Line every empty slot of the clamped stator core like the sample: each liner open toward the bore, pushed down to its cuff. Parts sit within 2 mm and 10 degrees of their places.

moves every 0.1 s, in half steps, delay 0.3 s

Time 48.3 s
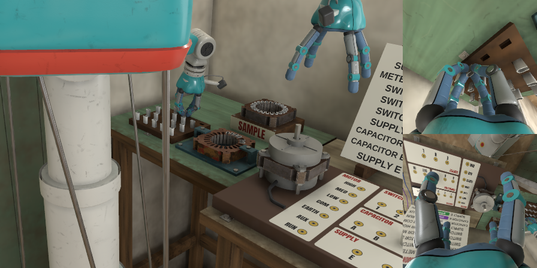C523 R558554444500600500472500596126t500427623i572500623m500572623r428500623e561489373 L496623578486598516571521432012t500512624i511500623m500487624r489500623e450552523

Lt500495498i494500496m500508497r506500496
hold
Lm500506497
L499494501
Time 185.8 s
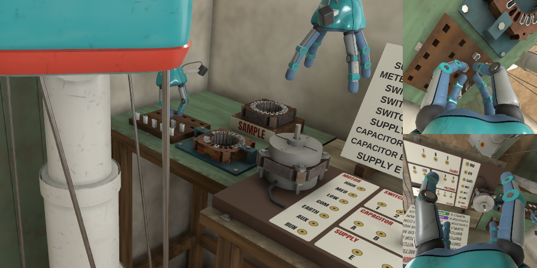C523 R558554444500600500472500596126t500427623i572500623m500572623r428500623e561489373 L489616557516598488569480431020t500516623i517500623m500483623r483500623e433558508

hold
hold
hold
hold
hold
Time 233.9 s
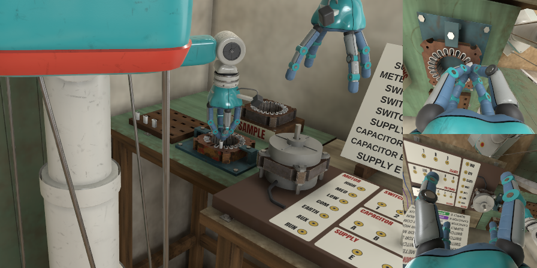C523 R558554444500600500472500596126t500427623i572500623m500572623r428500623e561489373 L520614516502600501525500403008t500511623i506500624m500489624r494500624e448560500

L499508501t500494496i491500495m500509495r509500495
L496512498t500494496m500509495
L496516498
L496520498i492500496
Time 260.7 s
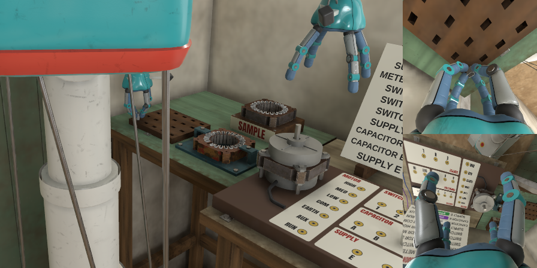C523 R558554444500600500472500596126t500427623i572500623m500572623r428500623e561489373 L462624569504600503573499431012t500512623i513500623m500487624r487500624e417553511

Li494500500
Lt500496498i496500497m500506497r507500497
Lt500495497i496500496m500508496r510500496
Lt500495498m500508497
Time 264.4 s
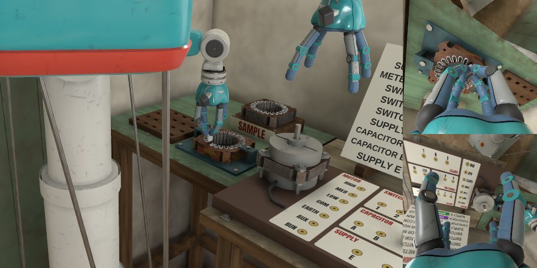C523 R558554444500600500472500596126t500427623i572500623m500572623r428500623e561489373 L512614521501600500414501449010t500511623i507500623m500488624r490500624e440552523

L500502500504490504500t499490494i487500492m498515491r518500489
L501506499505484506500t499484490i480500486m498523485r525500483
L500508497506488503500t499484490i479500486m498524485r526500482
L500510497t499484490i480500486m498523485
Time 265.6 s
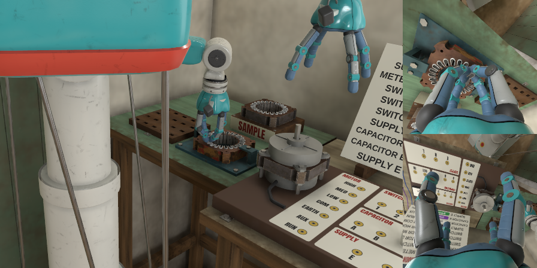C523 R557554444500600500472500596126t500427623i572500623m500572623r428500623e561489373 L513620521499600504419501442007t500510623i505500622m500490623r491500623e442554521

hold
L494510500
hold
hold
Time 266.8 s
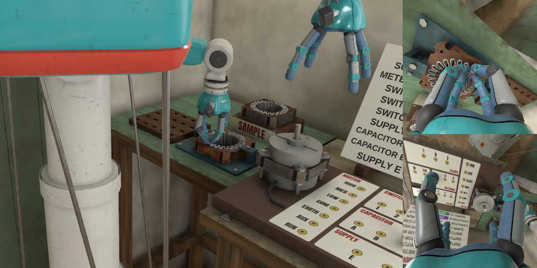C523 R558554444500600500472500596126t500427623i572500623m500572623r428500623e561489373 L513619521498600503419500442012t500513623i508500622m500487623r488500624e443554521

L497488500497482497500t500497501i499500502m500504501r505500500
L499494501499454499500t500496501i498500502
L499498499500430500500t500495500i495500500m500506499r506500499
L499500499500418500500t500495500i494500500m500506500r506500500
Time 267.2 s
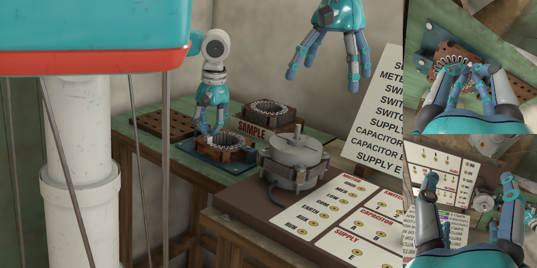C523 R558554444500600500472500596126t500427623i572500623m500572623r428500623e561489373 L512614521501600501416501445014t500513623i510500623m500486623r488500624e440552523

L499502499500424500500t500494500m500506500
L499504499500438500500t500494499m500506499r505500499
L499504499500464500500t500495498i493500497m500507497r506500497
L497504500t500493496i490500495m500509495r509500495
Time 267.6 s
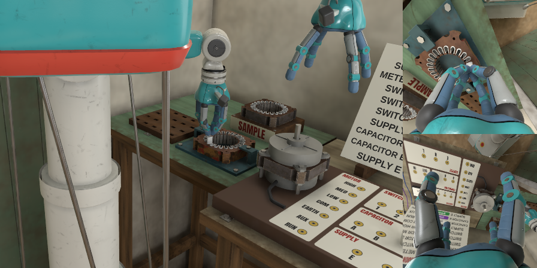C523 R558554444500600500472500596126t500427623i572500623m500572623r428500623e561489373 L512614521501600500455501411005t500509624i507500624m500491624r493500624e440556516

L497506500m500509495
L497510500i491500495
L496514498
L494518500
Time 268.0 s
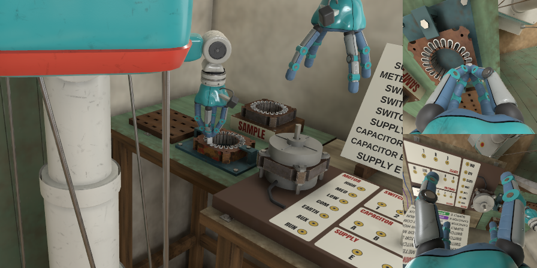C523 R558554444500600500472500596126t500427623i572500623m500572623r428500623e561489373 L512616521501600500476501403002t500508624i506500625m500492624r494500624e440558510

L494522500t500494497i493500496m500508496r508500496
L494526500
L493526498
L493526498
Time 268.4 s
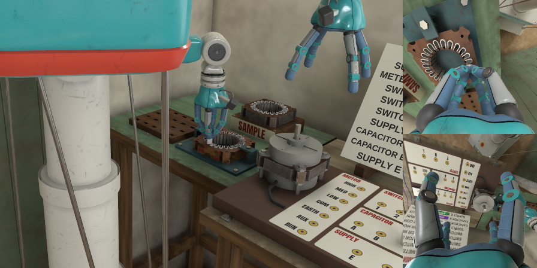C523 R557554444500600500472500596126t500427623i572500623m500572623r428500623e561489373 L512617521502600501476501403002t500508624i505500624m500492624r494500624e440558510

L493526498r507500497
L496526498t500495497m500507497
L496524498
L494526500t500481487i474500480m500526480r526500480
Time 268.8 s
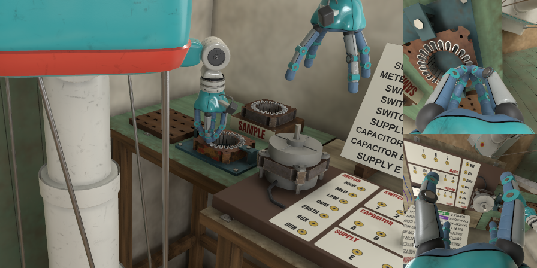C523 R557554444500600500472500596126t500427623i572500623m500572623r428500623e561489373 L512619521502600501476501403002t500508624i505500624m500492624r494500624e440558509

Lt500485491i480500486m500520486r520500486
Lt500493496i490500494m500510494r510500494
Lt500497498i495500497m500505497r505500497
Lr505500498
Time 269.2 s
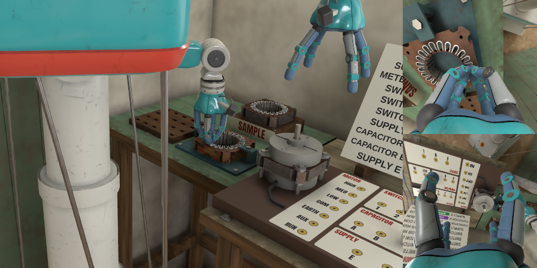C523 R557554444500600500472500596126t500427623i572500623m500572623r428500623e561489373 L512620521502600501476501403000t500507623i505500623m500493623r495500623e441558509

L493518498t500497498i495500498m500505498r505500498
L493488498t500497498i495500498m500505498
L494450500t500497498i496500498m500505498r504500498
L500404506500502500500t500500498i499500498m500502498r501500498
L495386510500508500500t500506499i507500499m500494499r493500499
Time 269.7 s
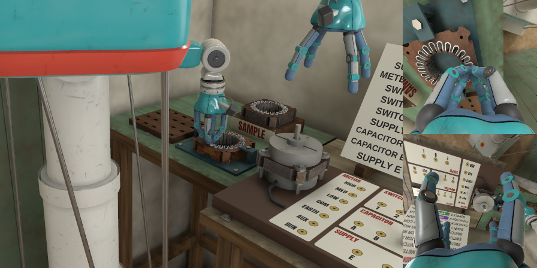C523 R557554444500600500472500596126t500427623i572500623m500572623r428500623e561489373 L512620521501600501476501403003t500508623i506500623m500492623r494500623e441558509

L483422532500524500500t500510500i513500500m500490500r488500500
L472470558499542501500t500509500m500490500r488500501
L459496586499560501500m500493501r492500501e463458578
L451498604500572500500t500502500i503500500m500497500
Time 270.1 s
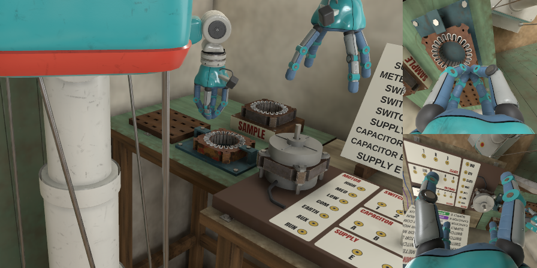C523 R558554444500600500472500596126t500427623i572500623m500572623r428500623e561489373 L511602523501600500471501404008t500511622i508500622m500490623r492500622e439557512

L452500598500570500500t500500501
L459502583499560501500t500499501i499500500m500501500
L473500557500540500500r501500500
L486498529500522500500t500499500
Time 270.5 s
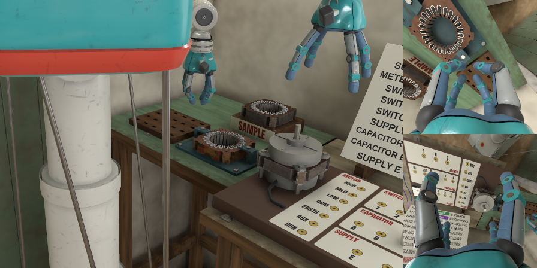C523 R558554444500600500472500596126t500427623i572500623m500572623r428500623e561489373 L502600542500600500432500427024t500519622i518500623m500482623r482500623e432549528

L492498510t500499500i499500500m500501500
L497498503
Lt500499500i499500500m500501500r501500500
Lt500499500
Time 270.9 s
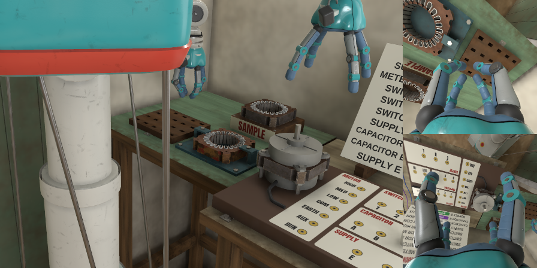C523 R558554444500600500472500596126t500427623i572500623m500572623r428500623e561489373 L497601552499600499415499447022t500518623i518500623m500482623r483500623e427542536

hold
hold
hold
hold
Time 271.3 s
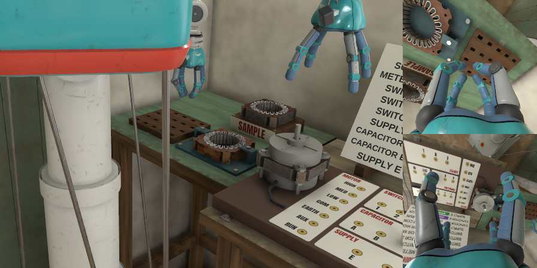C523 R558554444500600500472500596126t500427623i572500623m500572623r428500623e561489373 L497601552499600499415499447020t500517623i517500623m500483623r483500623e427542536

hold
hold
hold
hold
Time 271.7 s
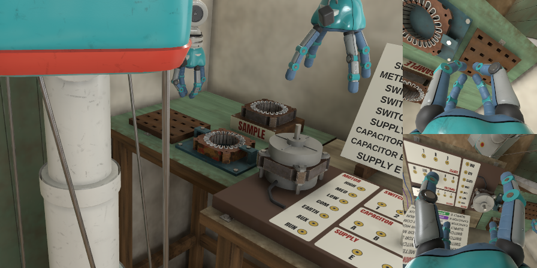C523 R558554444500600500472500596126t500427623i572500623m500572623r428500623e561489373 L497601552499600500415499447020t500516623i517500623m500483623r484500623e427542536

done
